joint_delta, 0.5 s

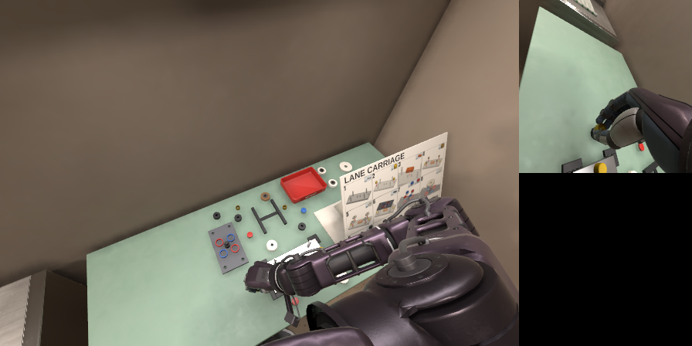R joints 23 57 -89 124 -4 -41 49, 252 -97 81, 0 0 -100, 66 75 0, 8, tips 13 29 105, 20 49 105, 5 50 106, -8 34 51, -18 33 47. Torso joints 863. Base. Camera 118 -36 758, 56 -27 -78, -44 -90 0

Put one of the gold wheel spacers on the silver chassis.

R540598538458580608511492t500507499i499498499m500495498r500501499l501501498
